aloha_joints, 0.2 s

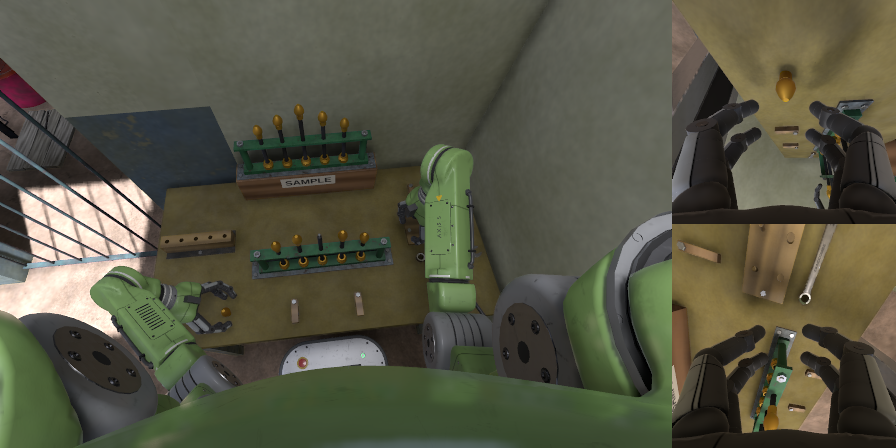R joints 9 -28 55 78 131 134 -77, 409 -250 160, -1 1 -100, -95 -31 0, 40, tips 18 -28 147, 18 28 146, -18 28 146, -18 -28 146. L joints 45 -31 47 65 148 140 -104, 271 263 66, -7 -56 -83, 99 -14 0, 56, tips 19 36 146, 18 -36 146, -18 -36 146, -18 35 146. Torso joints 842. Base. Camera 93 -7 887, 43 -5 -90, -11 -99 0
[0.780, -0.539, 0.827, 1.141, 2.576, 2.443, -1.822, 0.44, 0.019, 0.036, 0.146, 0.018, -0.036, 0.146, -0.018, -0.036, 0.146, -0.018, 0.035, 0.146, 0.163, -0.488, 0.961, 1.365, 2.283, 2.336, -1.337, 0.32, 0.018, -0.028, 0.147, 0.018, 0.028, 0.146, -0.018, 0.028, 0.146, -0.018, -0.028, 0.146, 0.842, 0.000, 0.000, 0.000]

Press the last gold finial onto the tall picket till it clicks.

[0.775, -0.508, 0.781, 1.131, 2.611, 2.393, -1.791, 0.41, 0.019, 0.033, 0.146, 0.018, -0.033, 0.146, -0.018, -0.034, 0.146, -0.018, 0.032, 0.146, 0.162, -0.488, 0.961, 1.364, 2.283, 2.336, -1.336, 0.32, 0.018, -0.028, 0.147, 0.018, 0.029, 0.146, -0.018, 0.027, 0.146, -0.018, -0.028, 0.146, 0.842, 0.000, 0.000, 0.000]
